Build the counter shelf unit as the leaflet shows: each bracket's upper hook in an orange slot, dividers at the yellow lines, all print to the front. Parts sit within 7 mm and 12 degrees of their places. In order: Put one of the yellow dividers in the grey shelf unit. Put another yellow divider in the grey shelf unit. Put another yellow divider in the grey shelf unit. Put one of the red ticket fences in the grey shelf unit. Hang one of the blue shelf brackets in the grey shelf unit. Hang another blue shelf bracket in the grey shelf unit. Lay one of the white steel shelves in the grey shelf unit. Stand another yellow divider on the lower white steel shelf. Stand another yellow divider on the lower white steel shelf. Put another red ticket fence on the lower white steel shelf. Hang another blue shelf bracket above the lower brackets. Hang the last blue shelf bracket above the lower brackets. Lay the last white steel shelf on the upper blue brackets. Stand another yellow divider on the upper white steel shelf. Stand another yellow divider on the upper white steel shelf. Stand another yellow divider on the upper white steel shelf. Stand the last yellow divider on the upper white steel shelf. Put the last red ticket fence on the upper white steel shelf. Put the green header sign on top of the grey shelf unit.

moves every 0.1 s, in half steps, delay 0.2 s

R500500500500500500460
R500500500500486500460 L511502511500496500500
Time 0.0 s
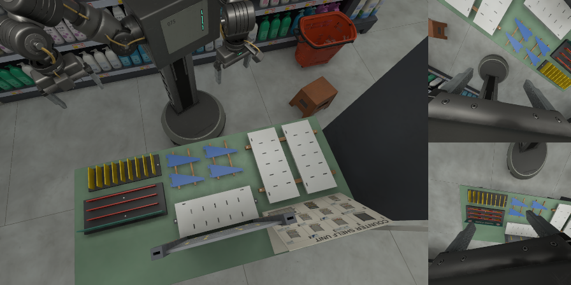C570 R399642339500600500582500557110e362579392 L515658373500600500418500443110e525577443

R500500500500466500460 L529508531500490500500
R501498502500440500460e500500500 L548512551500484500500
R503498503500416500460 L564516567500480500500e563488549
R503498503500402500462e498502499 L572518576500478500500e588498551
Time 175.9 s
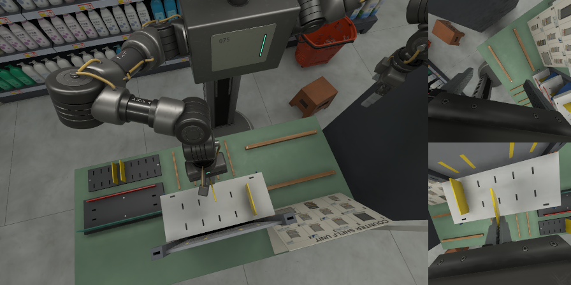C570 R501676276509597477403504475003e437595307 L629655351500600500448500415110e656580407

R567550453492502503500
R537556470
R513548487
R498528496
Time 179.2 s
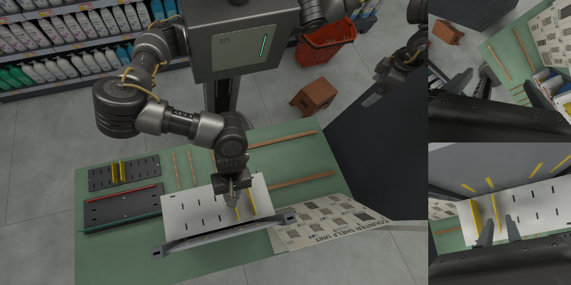C570 R510679269507593465403499478026e447596304 L630655351500600500448500415110e656580407

R394506539
R396520539504500502500
R397528537504500502500e400518529
R401536535
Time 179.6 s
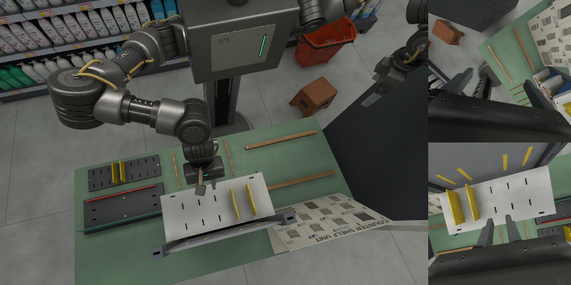C570 R488679277508594467403500478026e426597309 L629655351500600500448500415110e656580407

R405544532504500500500
R405554532504500502500
R407560530504500502500
R412562527
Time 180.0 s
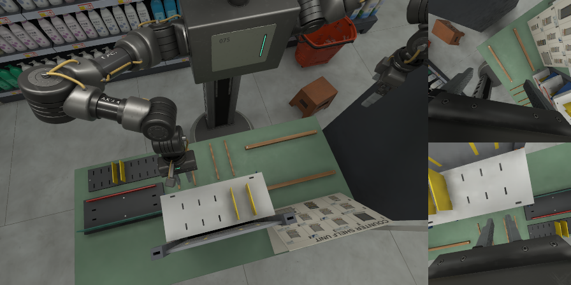C570 R468688284507595469403500477026e406605316 L629655351500600500448500415110e656580407

R415564529502498502500
R417564529502498502500e427554550
R415566529e428554558
R414564527
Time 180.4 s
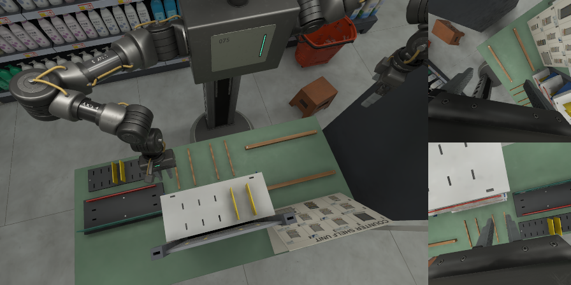C570 R450701289507595471403500476026e389617325 L629655351500600500448500415110e656580407

R413564529
R413564529502500500500
R415564529
R415564531
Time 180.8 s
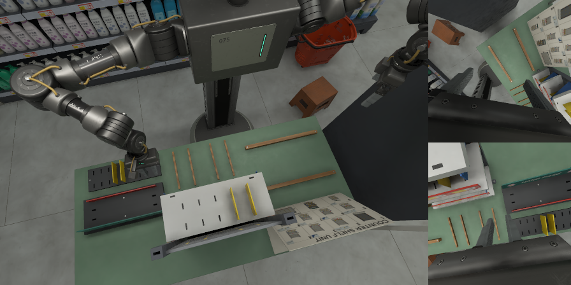C570 R432715295507596472403500476026e375630340 L629655351500600500448500415110e657580407

R415562531
R415562529
R413564529500502502500
R415564531
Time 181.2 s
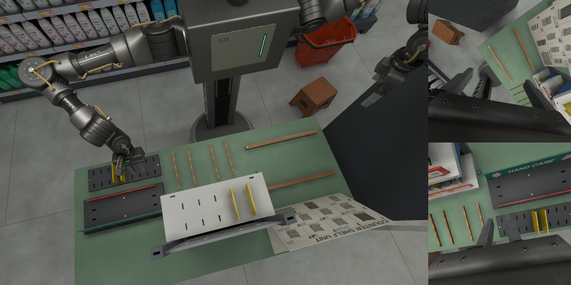C570 R414728302507596472403500476026e366639359 L629655351500600500448500415110e657580407

R419566529500500500500e484510554
R419568529e491502543
R421568529500500500500e495498525
R424570526e499498506
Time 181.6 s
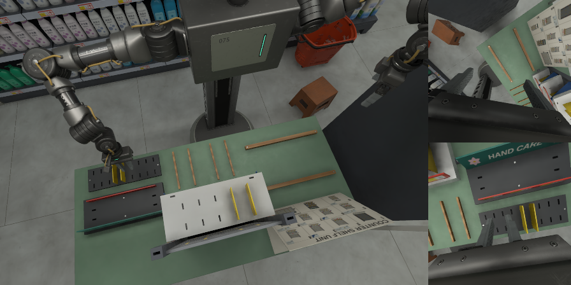C570 R396743308507596473403500476026e363642370 L629655351500600500448500415110e656580407

R430576526e501496486
R440578522
R456572517
R473556509500500500500
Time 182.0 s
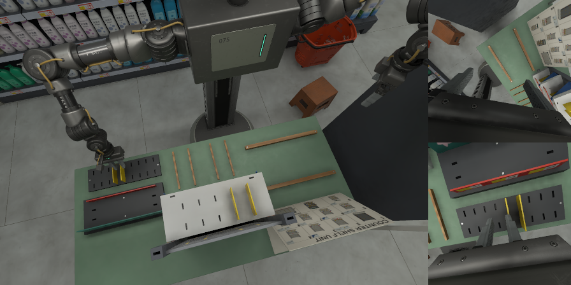C570 R381758313507596473403500477026e363642368 L629655351500600500448500415110e656580407

R487534505
R496514502
hold
hold
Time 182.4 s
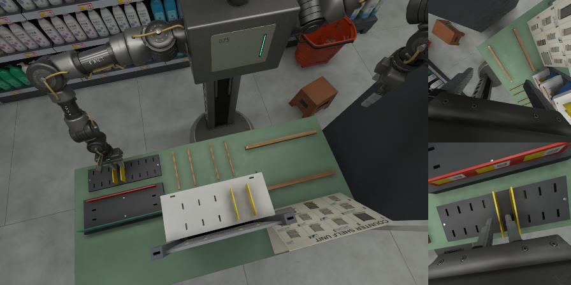C570 R377767315507596473403500477026e365645363 L629655351500600500448500415110e656580407

hold
R500500500
R500504500
R500526500
R502548500e516534466
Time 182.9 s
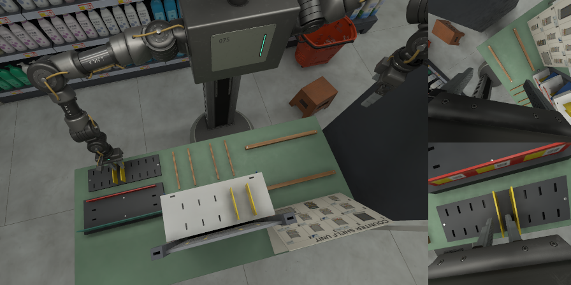C570 R377767315507596473403500477026e365645363 L629655351500600500448500415110e656580407

R504556498
R502550500
R502526496
R500508502
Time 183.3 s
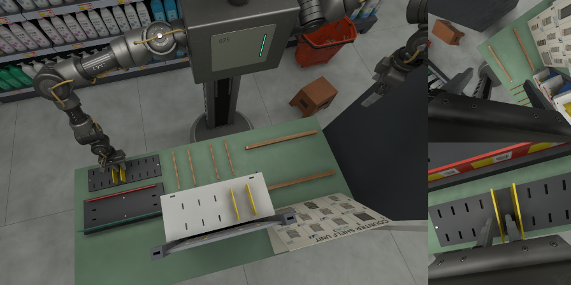C570 R378776314507596473403500477026e368651356 L629655351500600500448500415110e656580407

hold
R500498502500500502474
hold
hold
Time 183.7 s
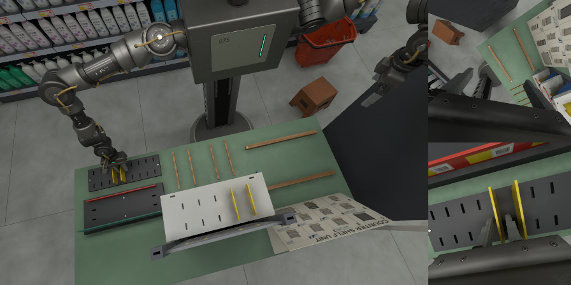C570 R378778314507596473403500477026e368652355 L629655351500600500448500415110e656580407

hold
hold
hold
hold
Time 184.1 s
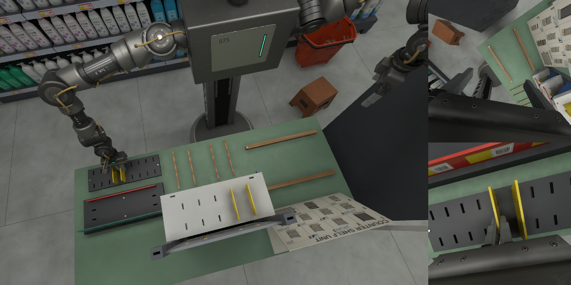C570 R378778314506596473403500477003e368652355 L629655351500600500448500415110e656580407

hold
R502474498
R508444495
R523420486500500498500
R540412476
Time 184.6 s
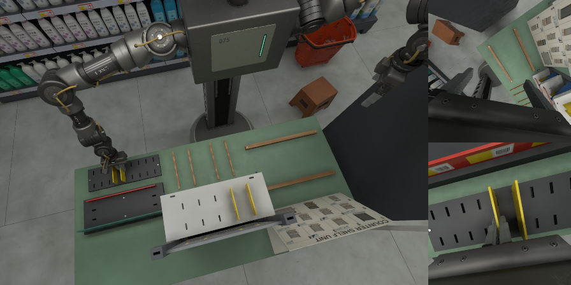C570 R378775314506596473403499477003e367648358 L629655351500600500448500415110e656580407

R553412466500500498500
R560416461
R566420457500500498500
R568420455
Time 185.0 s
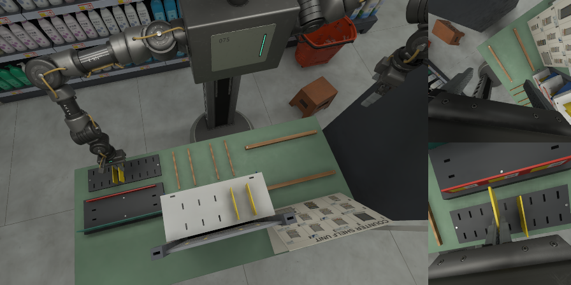C570 R387757309507596472403500477003e364642365 L629655351500600500448500415110e656580407

R568422457498500496500
R570422456
R572424456
R570424456500500498500
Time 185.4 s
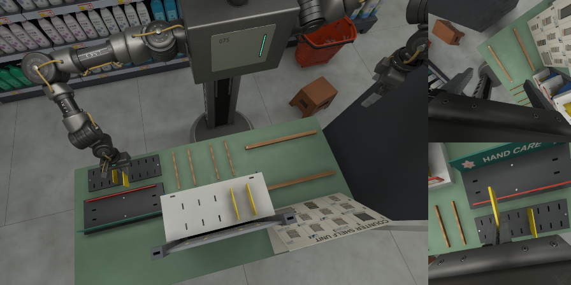C570 R401740300509595471403502477003e365641362 L629655351500600500448500415110e656580407

R570420456500500496500
R568420459500500496500
R566418461498500496500
R566416463498500496500e526480443 Le500500500
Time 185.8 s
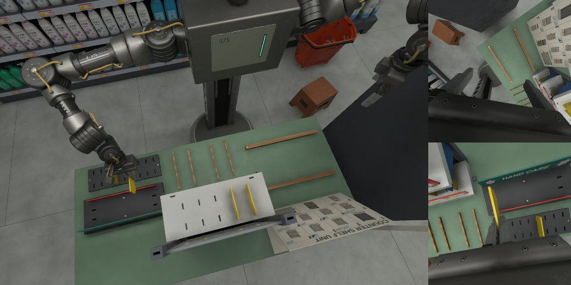C570 R415723291510595470403504477003e368640353 L629655351500600500448500415110e656580407

R564414463498500496500
R565414465
R567416469500500498500e536466440
R569420469500500496500e544450441
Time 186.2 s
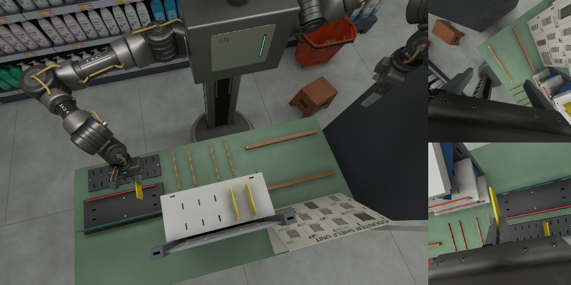C570 R428706283513594469403506477003e374636341 L629655351500600500448500415110e656580407

R575422468e552432440
R579430467e562418441
R587438467500500502500e572410442
R591448464502500504500e584408443
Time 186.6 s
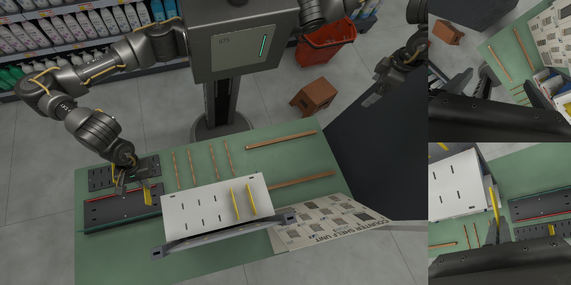C570 R444689276515594468403507477003e385623328 L629655351500600500448500415110e656580407

R597460464502500504500e599410445
R598472461503500506500e607422448
R599486463503500506500e611450448
R599498463503500506500e613474448
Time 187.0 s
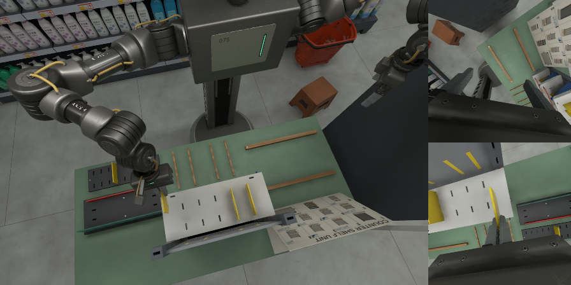C570 R463679269512595470403505477003e405604316 L629655351500600500448500415110e656580407

R589520468503500506500e604494453
R570538474503500506500
R540546484
R515544494
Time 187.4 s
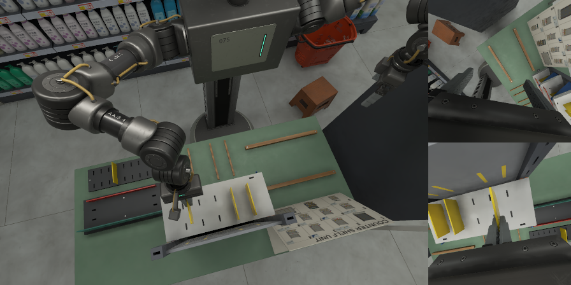C570 R482681261507596473403501477003e426602307 L629655351500600500448500415110e656580407

R500526500
hold
R498500500
hold
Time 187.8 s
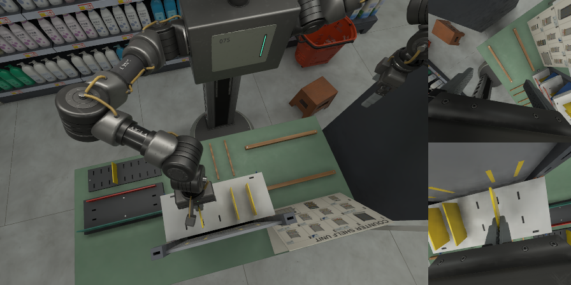C570 R486688260506596473403500477003e429605304 L629655351500600500448500415110e656580407

R502500500
hold
R500510500498500500500
R502528498496500500500
